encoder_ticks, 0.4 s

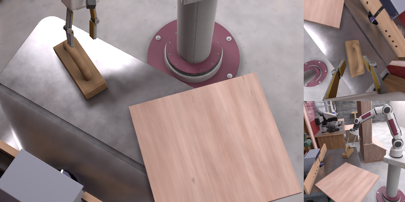R joints 64 15 99 22 46 -100, 332 -475 1074, 40 -21 -89, 32 -88 35, 65. Camera 1106 -394 2391, -36 5 -93, 24 97 -4
2778,2224,3174,2298,2569,913,65

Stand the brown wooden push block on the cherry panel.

2790,2234,3166,2314,2565,888,65
